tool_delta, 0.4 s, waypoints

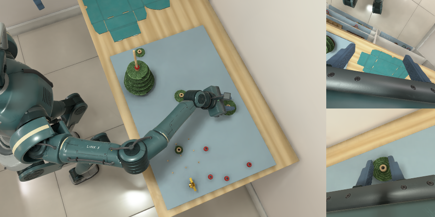R 263 1052 394, 75 64 16, 20 0 -98, 34. L -450 771 689, 0 100 0, -58 0 82, 110. Base. Camera 1116, 0 94 33, 100 0 0

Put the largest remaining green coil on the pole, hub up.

R497499503 L500500500 B500500500
